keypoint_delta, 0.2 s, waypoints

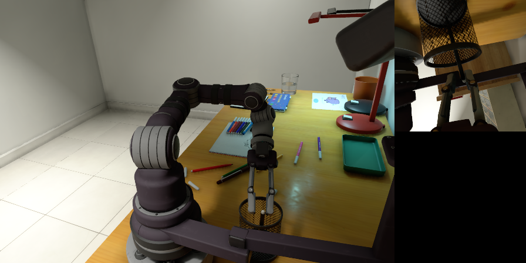R 91 344 383, -17 56 -81, 98 0 -21, 18. Camera 471, -3 44 90, 100 7 0

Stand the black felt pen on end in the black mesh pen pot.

R501486506
